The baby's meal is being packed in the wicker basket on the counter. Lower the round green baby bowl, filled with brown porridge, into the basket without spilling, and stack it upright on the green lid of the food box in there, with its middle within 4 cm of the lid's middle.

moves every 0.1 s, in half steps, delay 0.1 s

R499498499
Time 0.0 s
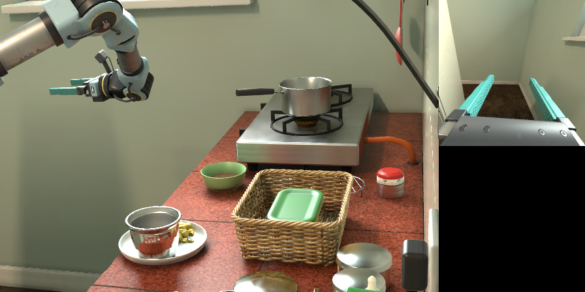C519 R386600689411506545544497590080e434537592

R506502497499504499500
R516506493496510499500
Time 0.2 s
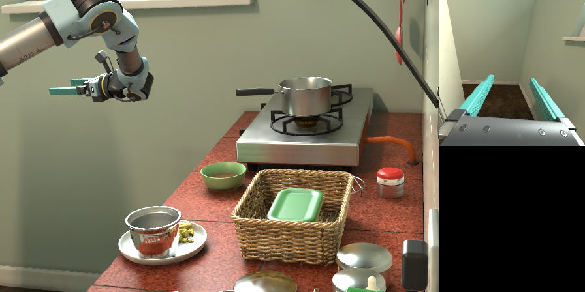C519 R386600689411507546545497589080e434537592

R531512486492520497500
R546518481487528496500
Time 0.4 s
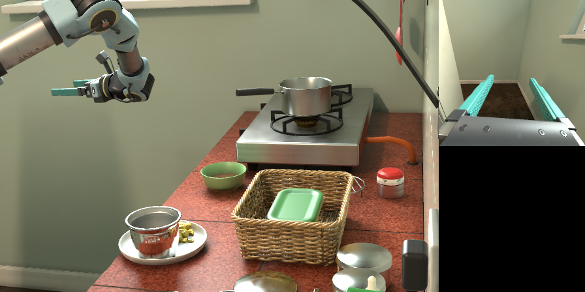C519 R389601688415509551551499586080e434536588

R556522477486534494500
R558522477486536494500
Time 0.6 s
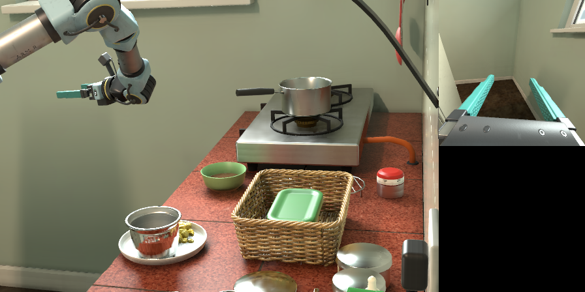C519 R394603686420512558559502581080e434534586

R560520475486536494500
R560520475486536494500
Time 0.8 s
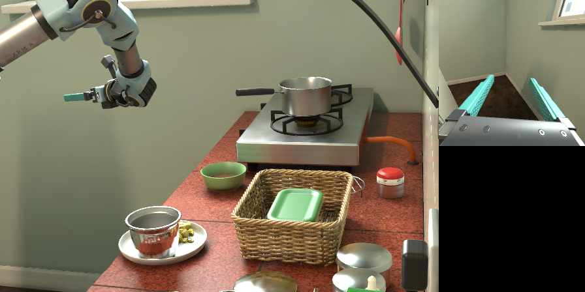C519 R400606684429517568569504572080e434531580

R560522475486536494500
R558522474486534494500
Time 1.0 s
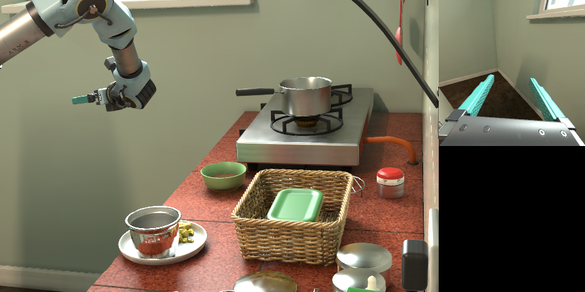C519 R408609680441524577581507559080e433527571

R560520473485534493500
R560518473485536493500
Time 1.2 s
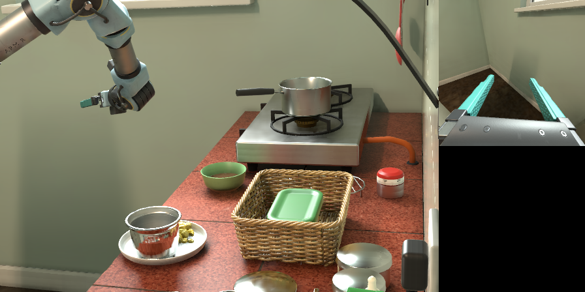C519 R415611677452530583588508548080e431525567

R561518471485536496500
R561518471485536496500
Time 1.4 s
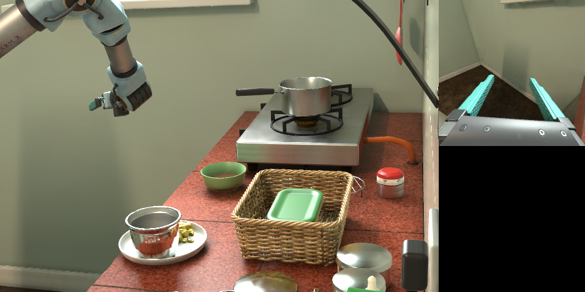C519 R420613675462534586592508538080e431523564

R563516473486534494500
R561516471486534494500
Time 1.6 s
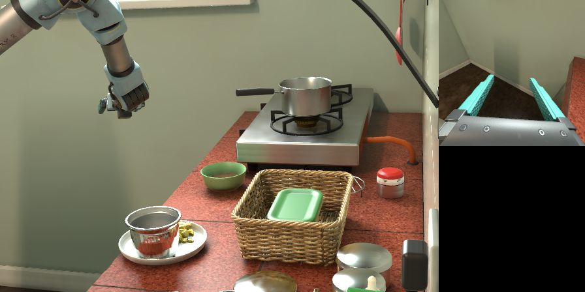C519 R427615672474540588597509525080e430521560

R563518470486536494500
R560518467485536493460
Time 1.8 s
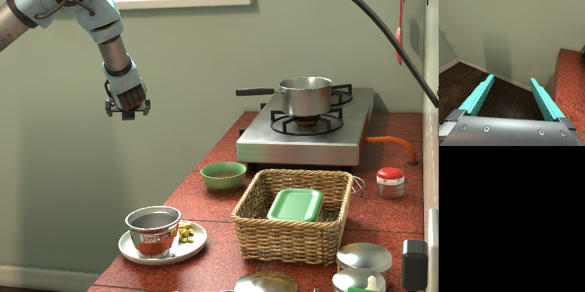C519 R434617669486545588599508512080e428520557

R560516467485536493460
R560516467486536494461
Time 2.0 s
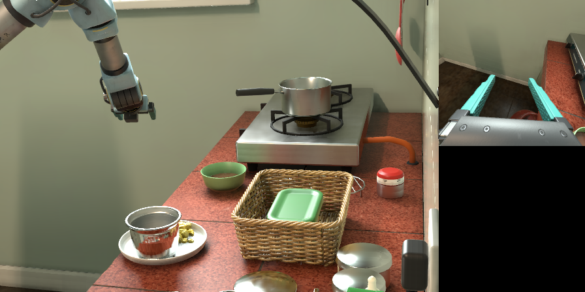C519 R440619665499550587600505498070e427519554

R561518468486536494500
R563518467486536494500
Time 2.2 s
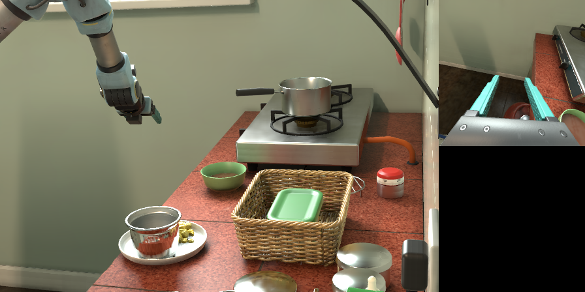C519 R449622661514555582598502481048e423513559

R563516467485536493500
R561516466485536493500
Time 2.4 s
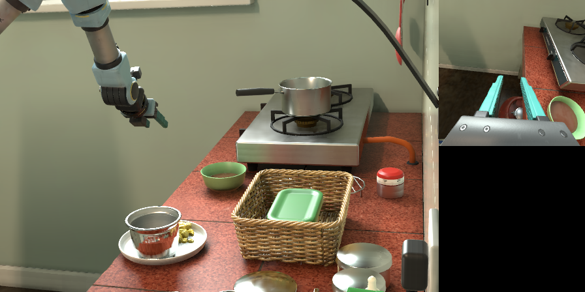C519 R455624657526559576595499469036e420509566

R561518466485536493500
R561520466485538496500e468482584
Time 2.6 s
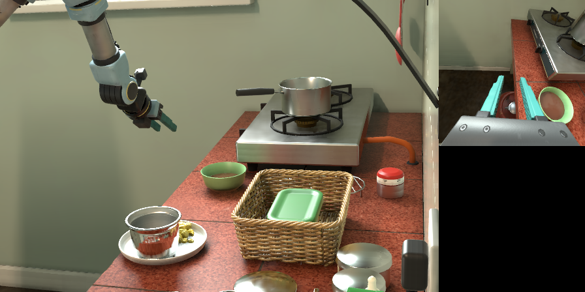C519 R462626653537563569590495457036e417507573

R560522467486538494500e463488600
R557524467485536493500e462498613
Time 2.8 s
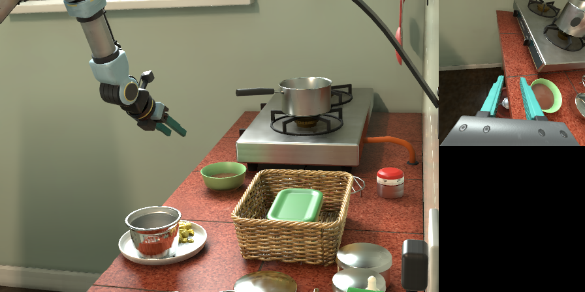C519 R467628651544565562585492448036e415506578

R548528472486534494500e454508628
R537526481489528494500e444520641
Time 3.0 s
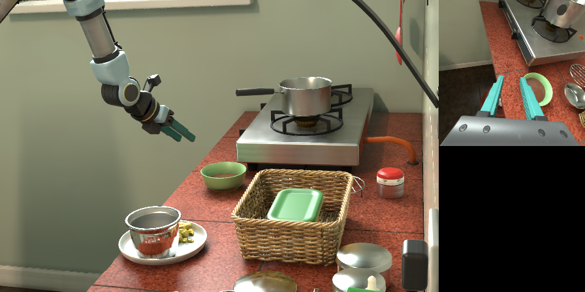C519 R473632647553567552577487438036e412506589

R530524485490524496500e437532642
R526522489490522496500e434542633
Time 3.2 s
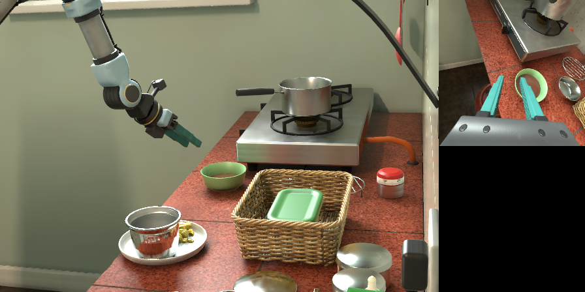C519 R476635645558568544571484432036e407508603

R518522493492520494500e436552624
R511516497494514494500e445548595
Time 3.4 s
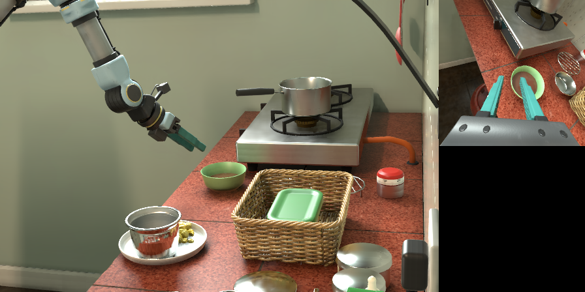C519 R479638643563569536564480426036e398515623

R504510501497508497500e464534560
R501504501499506499500e480518531
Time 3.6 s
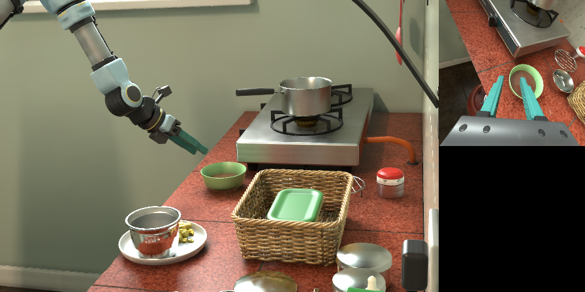C519 R480640643565569533562478425036e395517627

Re491508514
hold
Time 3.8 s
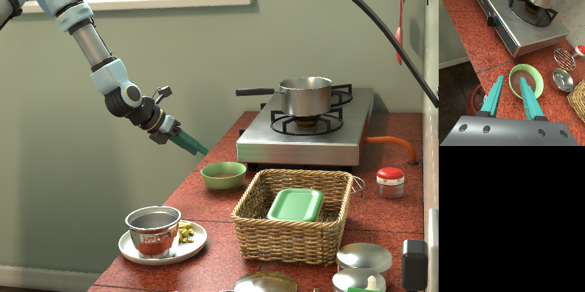C519 R480640643565569532561478424036e393519630

hold
hold
R504510501
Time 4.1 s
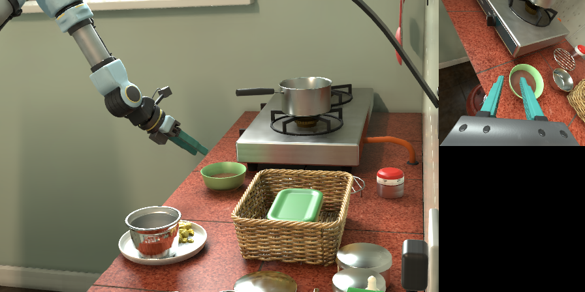C519 R480640643566568532560478424036e393519631

R511524503e507530518
R520540506499498501500e507554535
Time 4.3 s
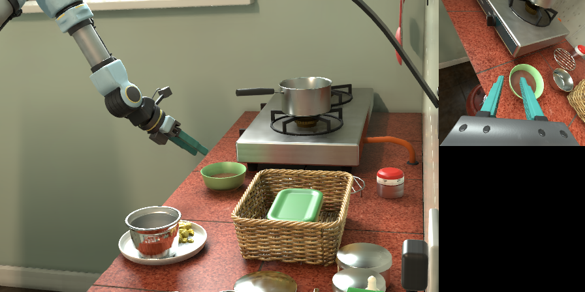C519 R481641644566568532560478424036e393520631

R527550510e505570545
R525544512e505568540
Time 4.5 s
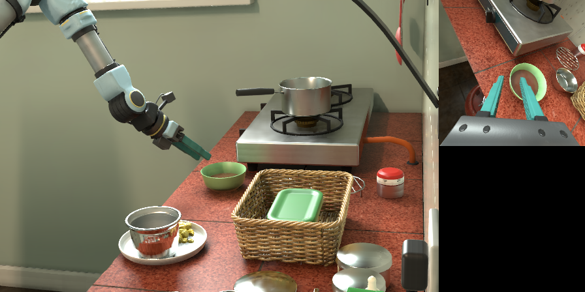C519 R483647645565569532561477424036e394530637

R520530509501500499464e500552531
R513514504e498530518
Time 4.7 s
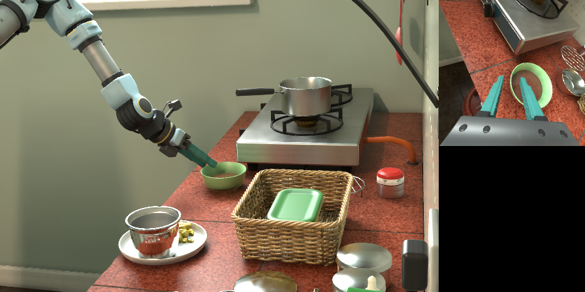C519 R486651646565569532561478424036e394535641

R506506503
hold
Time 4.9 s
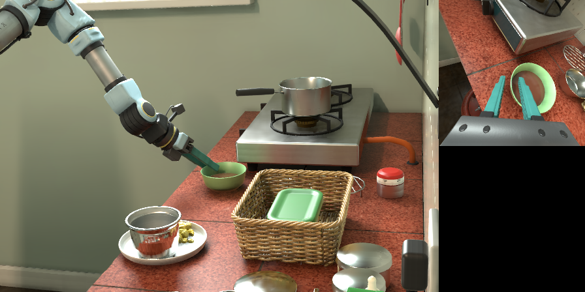C519 R487653646565569532561478424024e394537641

R499500499
hold
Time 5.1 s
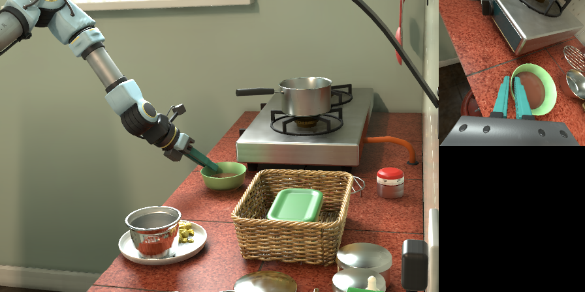C519 R488653647565569532561478424006e394537642

hold
R499488499
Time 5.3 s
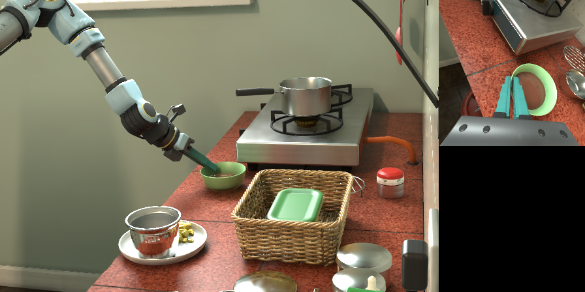C519 R488653647565569532561478424005e394537642

R499470499
R500442497
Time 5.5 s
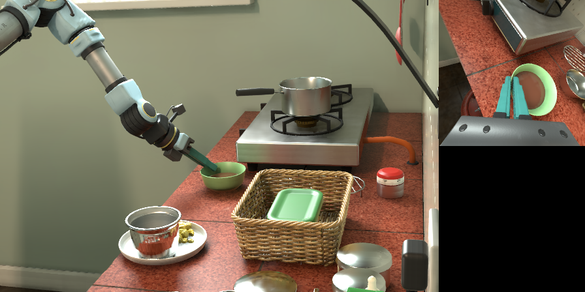C519 R487652646565569532561478424005e394537641

R501418496
R506402489500502500500
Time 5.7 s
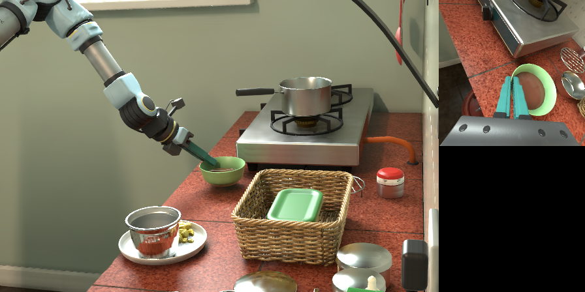C519 R487647646565569532561478424005e393532639

R512400475499504501500
R526410452500506500500
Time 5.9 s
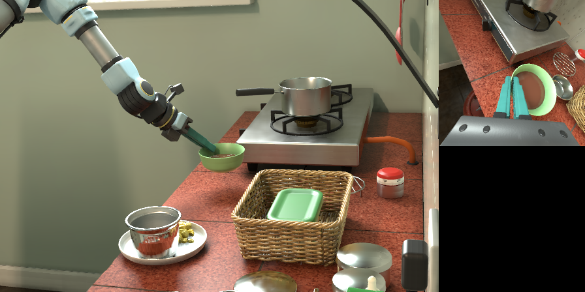C519 R488637645565569532561478424005e391522634

R539430428499510499500
R548456412499514499500
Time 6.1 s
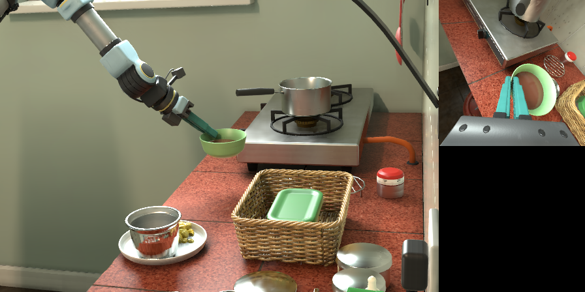C519 R490627641566569530559478422005e391514627

R551478403500514500500
R554490400500514500500
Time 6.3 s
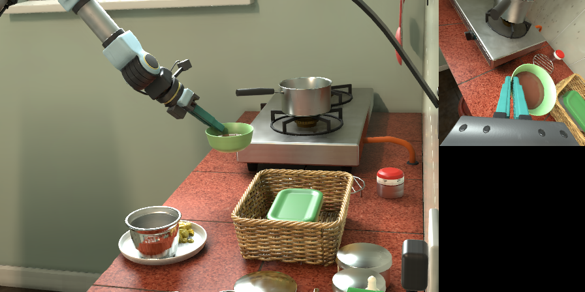C519 R497621629568569526554477419005e396510619

R554496400499514499500
R552498399499514499500
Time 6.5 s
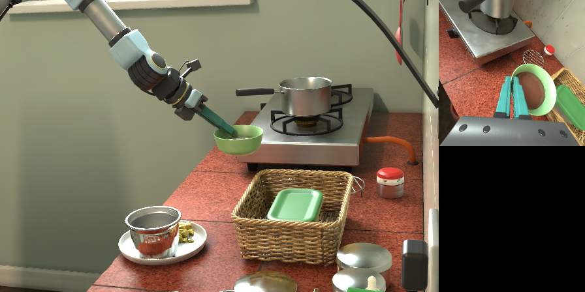C519 R501621621568569523551478417005e398510616

R552498399500514500500
R552496399500516500500
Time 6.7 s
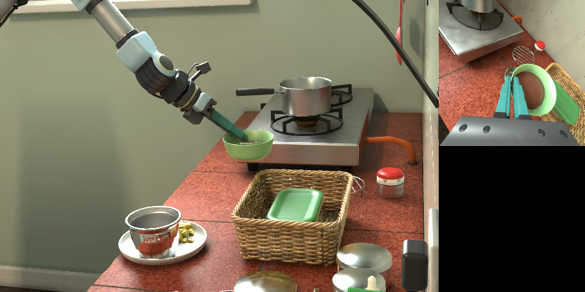C519 R509621607570569519545477414005e406511609

R552498399499516499500
R552500402499514499500
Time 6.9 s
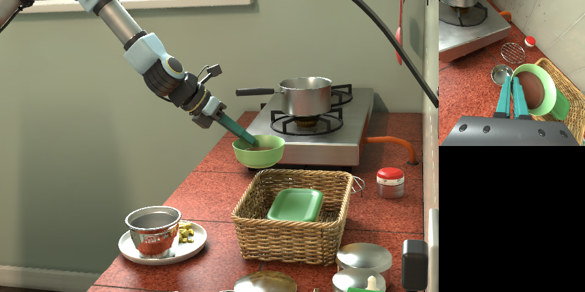C519 R513621599570569516541478412005e409512607

R552506402499514499500
R545520409500514500500
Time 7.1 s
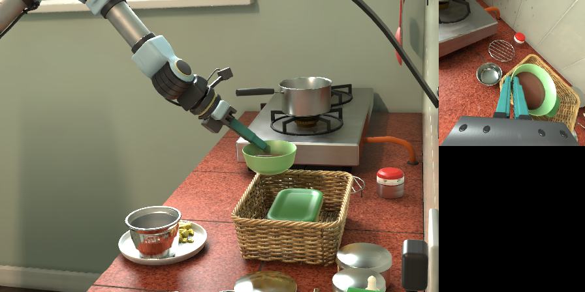C519 R519621588571569511537477410005e413514602

R539532423501512499500
R528538448
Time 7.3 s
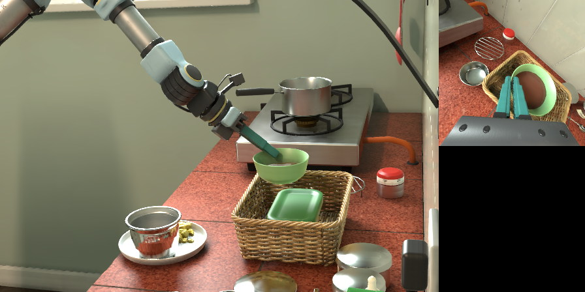C519 R525625576572569507531478408005e421519596

R513538473499504499500
R503526489
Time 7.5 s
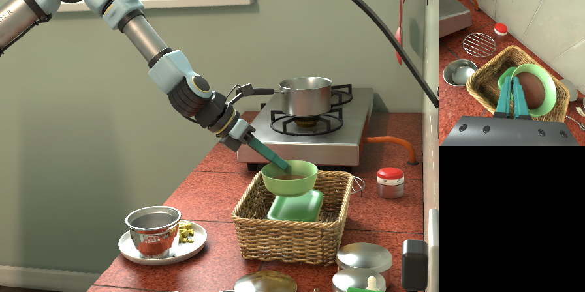C519 R528628572572569506529478407005e423521595

R500514497
hold
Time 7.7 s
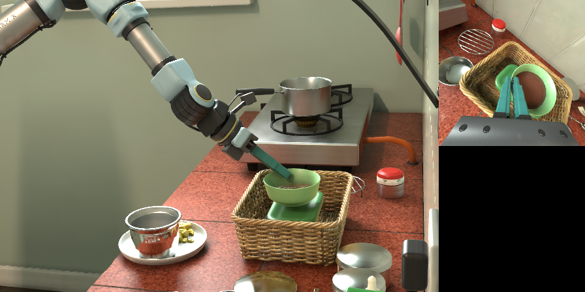C519 R528632571572569505528477407005e425525596

R499498501
hold
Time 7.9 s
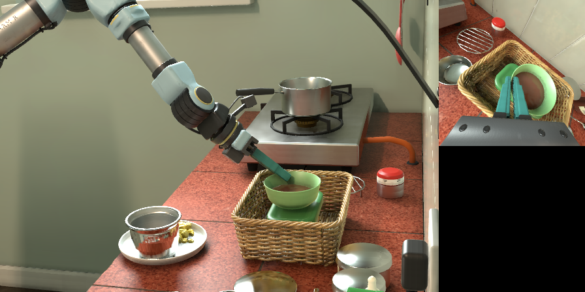C519 R528632571573569505528477407005e425525597

hold
hold
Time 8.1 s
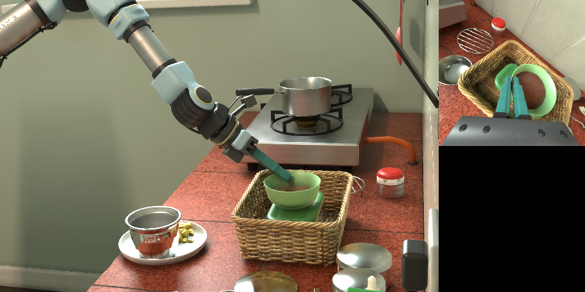C519 R528632571572569505528477407005e425525596

hold
R497496500
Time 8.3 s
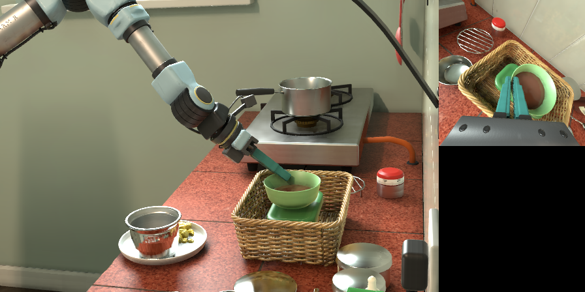C519 R528632571572569505528477407005e425525596

R497494500
hold
